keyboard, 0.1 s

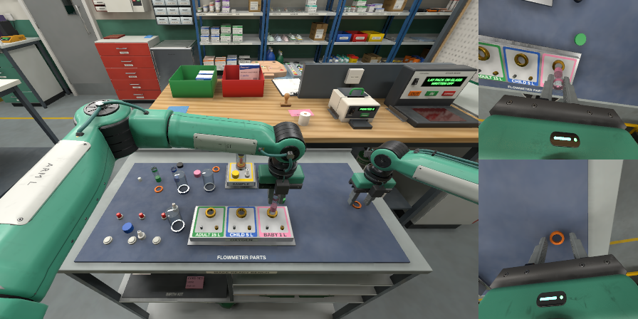R 422 551 403, 0 100 -1, 100 0 -1, 46. L 106 456 342, 0 100 1, 100 0 -1, 19. Base. Head 0 41. Camera 581, 0 66 75, 100 0 0

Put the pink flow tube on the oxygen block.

R> f3 L> d1 f7 x5
